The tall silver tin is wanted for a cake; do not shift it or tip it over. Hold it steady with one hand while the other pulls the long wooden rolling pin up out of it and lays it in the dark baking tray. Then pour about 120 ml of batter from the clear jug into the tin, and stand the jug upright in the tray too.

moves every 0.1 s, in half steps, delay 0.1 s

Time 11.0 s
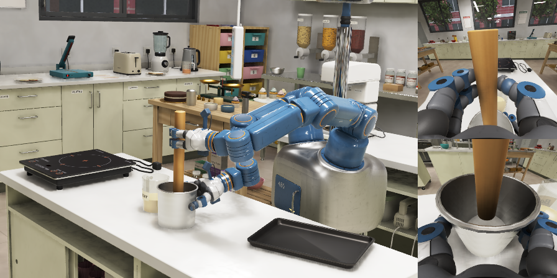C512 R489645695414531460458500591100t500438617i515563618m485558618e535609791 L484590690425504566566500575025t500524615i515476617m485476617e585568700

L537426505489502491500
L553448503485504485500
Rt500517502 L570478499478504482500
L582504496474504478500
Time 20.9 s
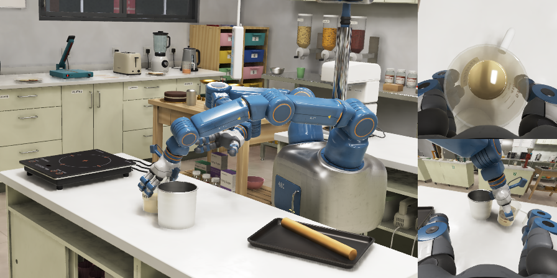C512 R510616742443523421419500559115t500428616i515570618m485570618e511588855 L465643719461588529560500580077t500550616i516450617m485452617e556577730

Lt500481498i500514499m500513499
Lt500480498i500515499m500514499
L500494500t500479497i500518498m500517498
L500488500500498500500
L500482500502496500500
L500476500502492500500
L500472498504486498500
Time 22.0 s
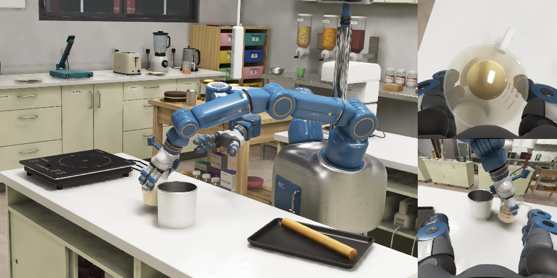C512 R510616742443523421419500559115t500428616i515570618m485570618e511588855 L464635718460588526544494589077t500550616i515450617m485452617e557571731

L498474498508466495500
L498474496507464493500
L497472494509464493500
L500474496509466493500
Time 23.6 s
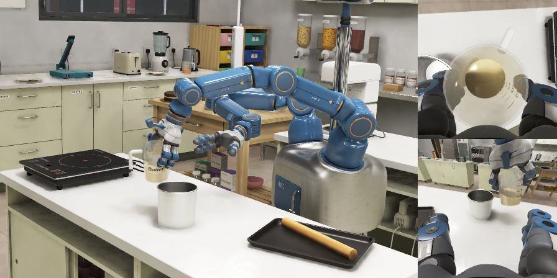C512 R510616742443523421419500559115t500428616i515570618m485570618e511588855 L466614714461592504439471574077t500550616i515450617m485452617e558557741

L513478491507466493500
L515478493507466493500
L516480495509466493500
L517482492509466493500
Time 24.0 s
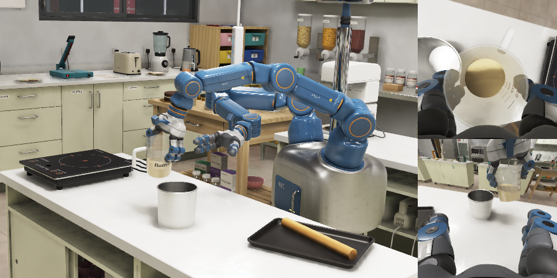C512 R510616742443523421419500559115t500428616i515570618m485570618e511588855 L469609712466594500421471553077t500550616i515450617m485452617e558555742

L519484492507466493500i499518498m502517498
L519484492508464495500
L520484494510466495500
L519486492510468495500
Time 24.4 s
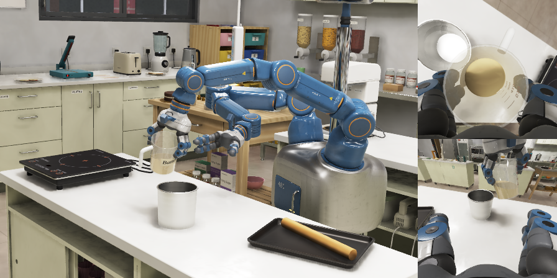C512 R510616742443523421419500559115t500428616i515570618m485570618e511588855 L472607710469595498409472531077t500550616i516450617m485452617e559553743

L517490490512470495500
L515494493514476497500
L512500495516482500500
L510504497518488504500
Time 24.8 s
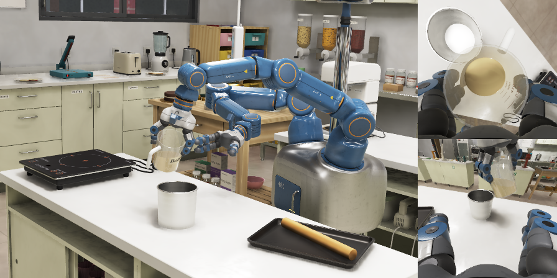C512 R510616742443523421419500559115t500428616i515570618m485570618e511588855 L475606708472596502404472508077t500550616i516450617m485452617e560552742

L506508497518492504500
L504508496515496505500
L502510498513498507500
L502506500511500505500
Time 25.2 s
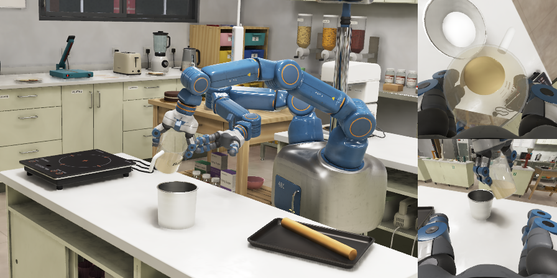C512 R510616742443523421419500559115t500428616i515570618m485570618e511588855 L476608708469594511405469501077t500550616i516450617m485452617e562552738

L502504500506500503500
hold
hold
hold
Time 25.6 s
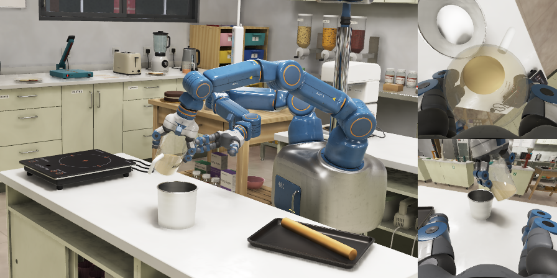C512 R510616742443523421419500559115t500428616i515570618m485570618e511588855 L476609708467593515406467499077t500550616i516450617m485452617e562553737

hold
hold
hold
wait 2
L502500502504500502500
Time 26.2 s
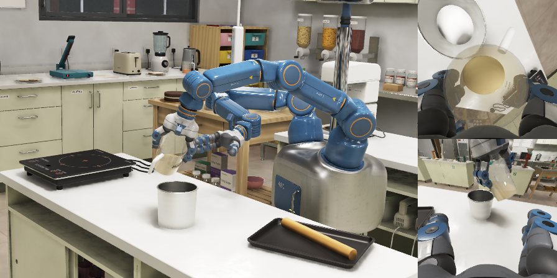C512 R510616742443523421419500559115t500428616i515570618m485570618e511588855 L476609708467593515406467499077t500550616i516450617m485452617e562553737

L502504500508500503500
L502510498513500505500
L502516498517502506500
L502518498521502510500
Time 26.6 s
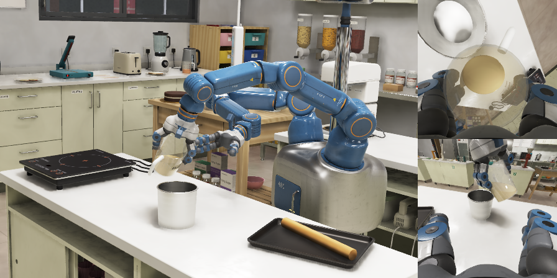C512 R510616742443523421419500559115t500428616i515570618m485570618e511588855 L476611708464591521407464497076t500550616i516450617m485452617e563554733

L504518496525500512500
L505516493525500512500
L504512496525500510500
L504506496523500510500t500479497m499517498
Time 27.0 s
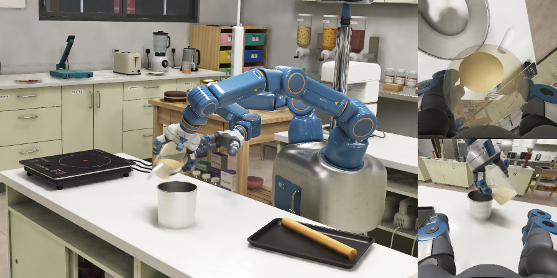C512 R510616742443523421419500559115t500428616i515570618m485570618e511588855 L477616706457581539410458489076t500550616i516450617m485452617e565559726

L504504496519500508500
L504502496515500507500
L504500498513500507500
L504498498513500507500
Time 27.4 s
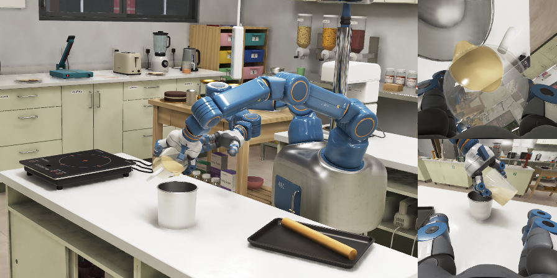C512 R510616742443523421419500559115t500428616i515570618m485570618e511588855 L477617705453574547412455484076t500550616i516450617m485452617e566562721

L504498496513500505500
L502498496513500505500
L502498496513500505500
L504498498513500507500
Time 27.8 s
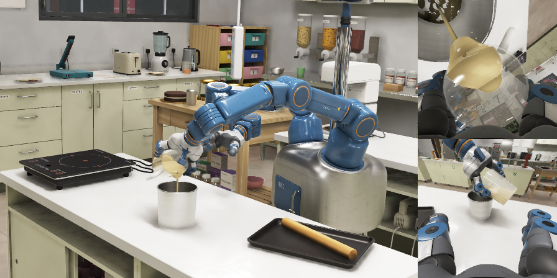C512 R510616742443523421419500559115t500428616i515570618m485570618e511588855 L477617704450568554414453480076t500550616i516450617m485452617e567566718

L506500495513500507500
L504498496513500505500
L502498496510500503500
L502496500506500503500
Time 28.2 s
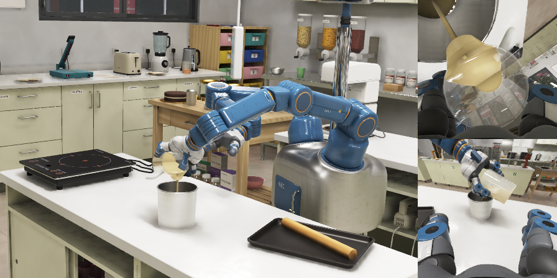C512 R510616742443523421419500559115t500428616i515570618m485570618e511588855 L478617703448561560416452476076t500550616i516450617m485452617e568569715

hold
L502498500502500502500
hold
hold
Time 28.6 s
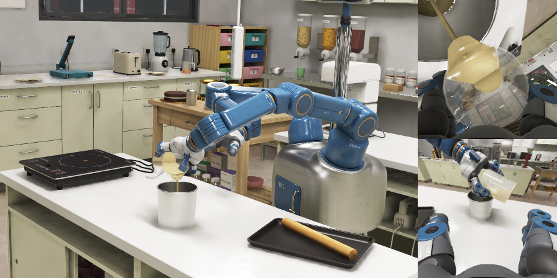C512 R510616742443523421419500559115t500428616i515570618m485570618e511588855 L478617703447558561417451475076t500550616i515450617m485452617e568570715

hold
hold
hold
hold
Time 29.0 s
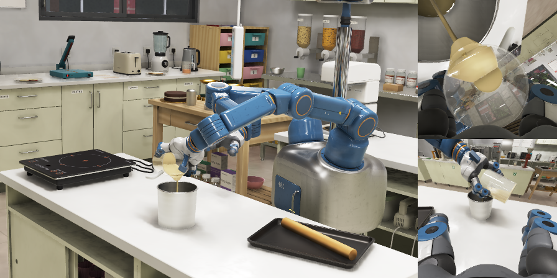C512 R510616742443523421419500559115t500428616i515570618m485570618e511588855 L478617703447558561417451475076t500550616i515450617m485452617e568570715

hold
hold
L502498502496500498500
L500498502492500497500
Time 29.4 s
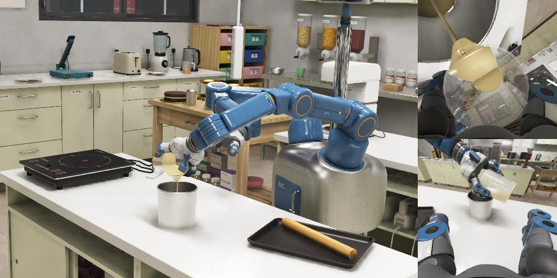C512 R510616742443523421419500559115t500428616i515570618m485570618e511588855 L478617703447559561417451475076t500550616i515450617m485452617e568569715

L498498504485500493500
L499496506479500490500
L499494510473500489500
L497494510469500487500e486462546
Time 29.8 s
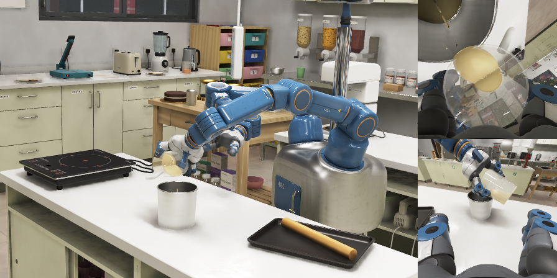C512 R510616742443523421419500559115t500428616i515570618m485570618e511588855 L477617704451569553414453481076t500550616i515450617m485452617e566563720

L497490510469500487500
L497484510469500487500
L503476508469498487500
L511468505469496487500
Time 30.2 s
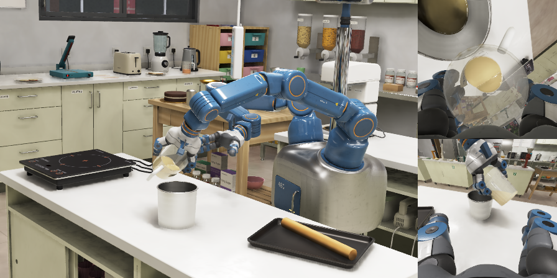C512 R510616742443523421419500559115t500428616i515570618m485570618e511588855 L477615707459584534409459492076t500550616i515450617m485452617e564556730

L526462500473494487500
L541462492477494486500
L560466480481490486500
L574474471483488486500
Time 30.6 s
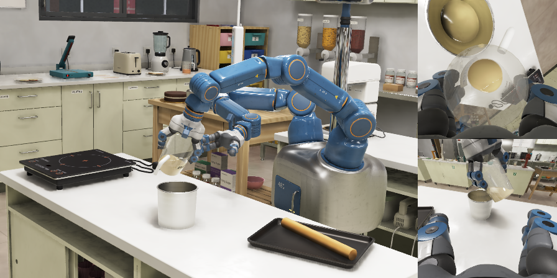C512 R510616742443523421419500559115t500428616i515570618m485570618e511588855 L483607706467593515406467495076t500550616i515450617m484452617e568543738

L581486462483488486500
L582498458483486486500
L582508454483486486500
L580514452483488486500
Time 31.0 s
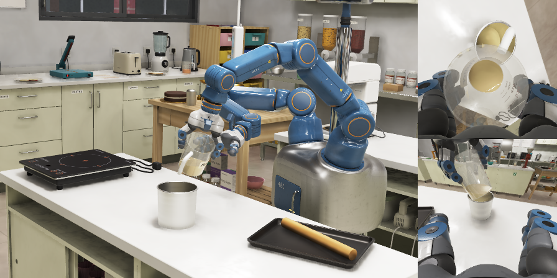C512 R510616742443523421419500559115t500428616i515570618m485570618e511588855 L501606697476597499403477488076t500550616i515450617m484452617e575533742

L578518450483486486500
L576520451483486486500
L576522451483486486500
L575526449483486488500
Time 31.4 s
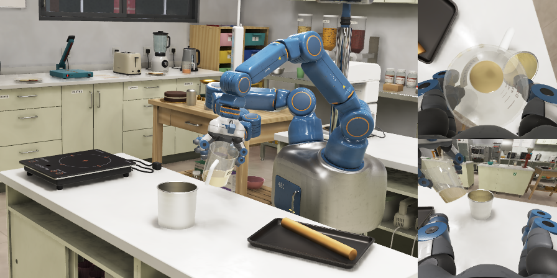C512 R510616742443523421419500559115t500428616i515570618m485570618e511588855 L518610686488598485403485481076t500550616i515450617m484452617e578530744

L573528449483488488500
L573530449483488486500
L572534451483486486500
L570536451483486486500
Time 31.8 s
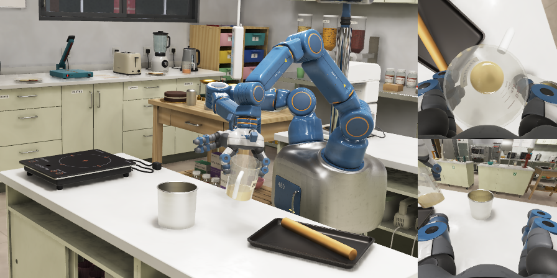C512 R510616742443523421419500559115t500428616i515570618m485570618e511588855 L534617675500596472404492473076t500550616i515450617m484452617e576531745

L570538451483486486500
L568540451485486487500
L564546454485488487500
L556552458487490489500
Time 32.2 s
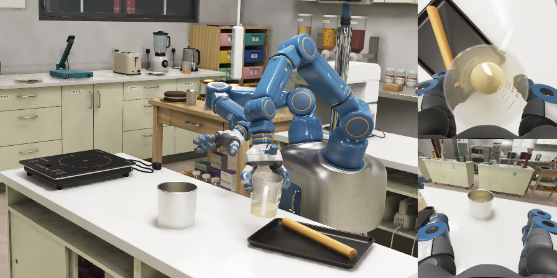C512 R510616742443523421419500559115t500428616i515570618m485570618e511588855 L549626664513591461407497463076t500550616i515450617m484452617e571537744

L545554468489492493500
L532550477493496495500
L519540488i501518499m501517498e477532494
L508530497e482526498
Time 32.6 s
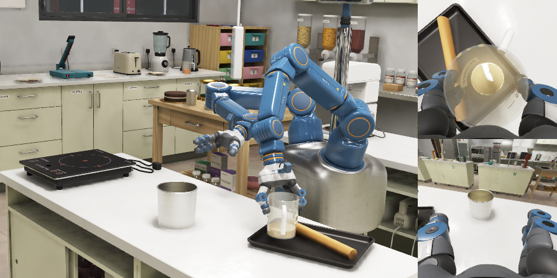C512 R510616742443523421419500559115t500428616i515570618m485570618e511588855 L558638658520588456409500459076t500550616i515450617m484452617e565545741

L502516500e492514499
L500508500e498506498
hold
hold
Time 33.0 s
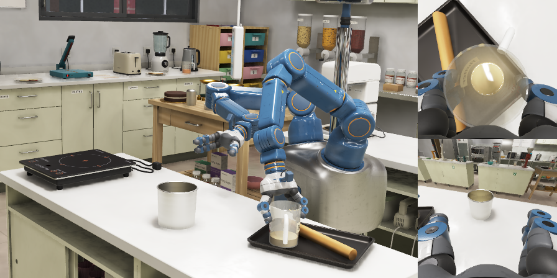C512 R510616742443523421419500559115t500428616i515570618m485570618e511588855 L558642657520588456409500459076t500550616i515450617m485452617e564547741

hold
Lt500489500i500509500m500509500
L502496502t500499500i500501500m500501500
Lt500501500i500499500m500499500
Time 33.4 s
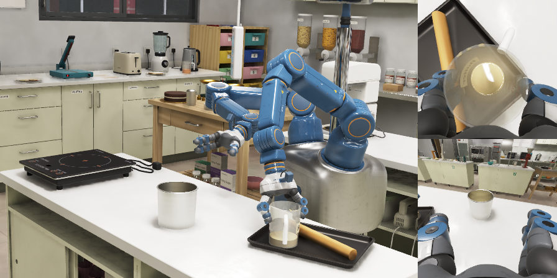C512 R510616742443523421419500559115t500428616i515570618m485570618e511588855 L558642657520588456409500459077t500551616i515450618m485452618e564547741

Lt500501500i500499500m500498500
Lt500502500i500498500m500498500
L498494502t500502500i500498500m500497500
L497484508t500509500i500491500m500491500
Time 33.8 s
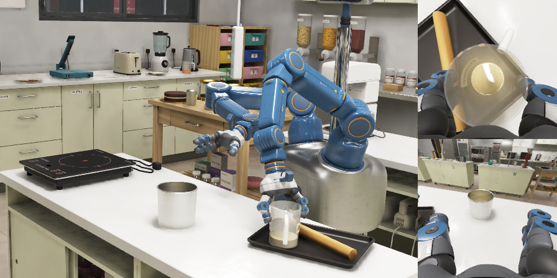C512 R510616742443523421419500559115t500428616i515570618m485570618e511588855 L558641658520588456409500459082t500553616i515447618m484449618e564547741

L495474515t500514500i500489500m500488500
L492458521t500516500i500484500m500483500
L490444525t500511500m500488500
L489430527
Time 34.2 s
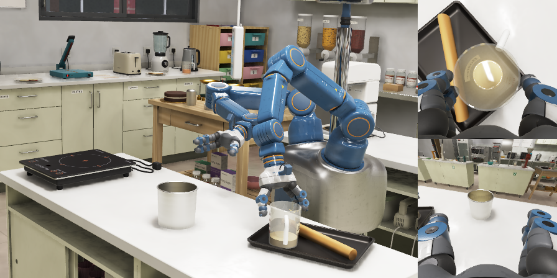C512 R510616742443523421419500559115t500428616i515570618m485570618e511588855 L556632662520588456409500459114t500569617i515432618m484433618e566541747

L489422527t500503499m500496499
L492422523
L494432517e524468524
L495450511e517478514
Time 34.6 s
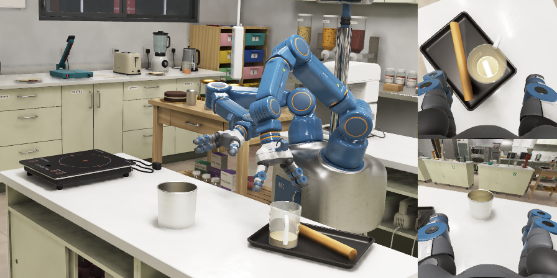C512 R510616743443523421419500559115t500428616i515570618m485570618e511588855 L555618666519588456409500459115t500572616i515429618m484430617e571533754

L498468504e509488509
L498486502e504494504
L500496500e502498502
Le500500502
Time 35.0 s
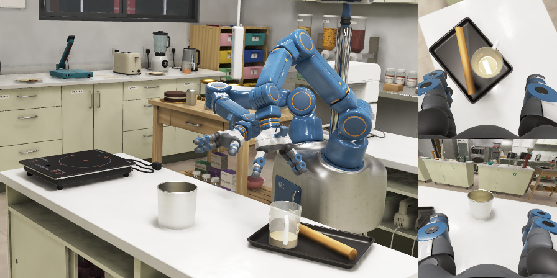C512 R510616742443523421419500559115t500428616i515570618m485570618e511588855 L554612668520588456409500459115t500572616i515430618m484430617e572532755

hold
hold
hold
hold
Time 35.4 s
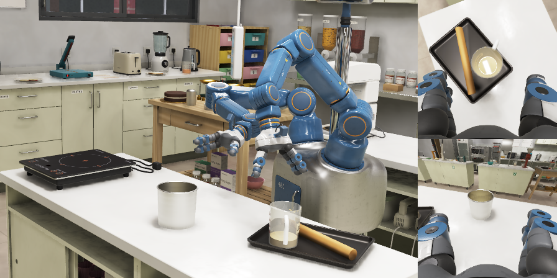C512 R510616742443523421419500559115t500428616i515570618m485570618e511588855 L554612667520588456409500459115t500572616i515430618m484430617e572532755

hold
hold
hold
hold
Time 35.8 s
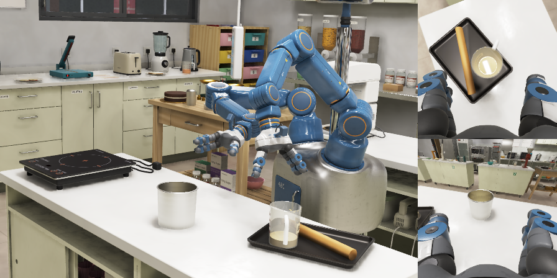C512 R510616742443523421419500559115t500428616i515570618m485570618e511588855 L554612667520588456409500459115t500572616i515430618m484430617e572532755

hold
hold
hold
hold
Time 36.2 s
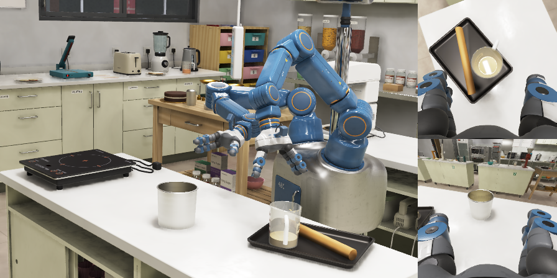C512 R510616742443523421419500559115t500428616i515570618m485570618e511588855 L554612667520588456409500459115t500572616i515430618m484430617e572532755

hold
hold
hold
hold
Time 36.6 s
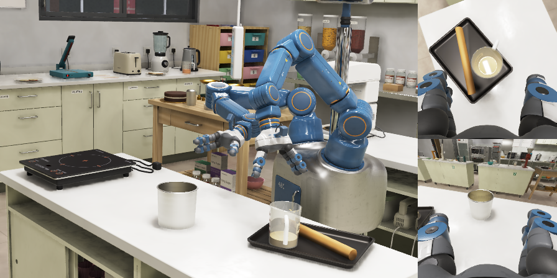C512 R510616742443523421419500559115t500428616i515570618m485570618e511588855 L554612667520588456409500459115t500572616i515430618m484430617e572532755

done
